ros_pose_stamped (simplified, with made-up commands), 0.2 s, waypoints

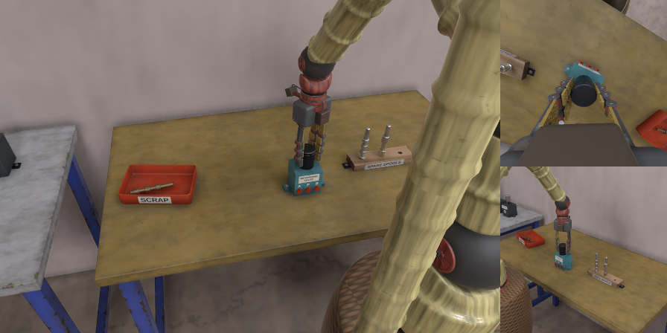R 547 6 939, -1 1 -100, -36 93 1, 44. Camera -191 394 1610, 72 -22 -65, -30 -95 -2
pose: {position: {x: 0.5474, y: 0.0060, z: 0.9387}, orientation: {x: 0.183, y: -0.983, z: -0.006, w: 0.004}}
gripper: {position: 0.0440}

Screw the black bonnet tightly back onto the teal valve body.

pose: {position: {x: 0.5477, y: 0.0063, z: 0.9393}, orientation: {x: 0.185, y: -0.983, z: -0.002, w: 0.004}}
gripper: {position: 0.0551}
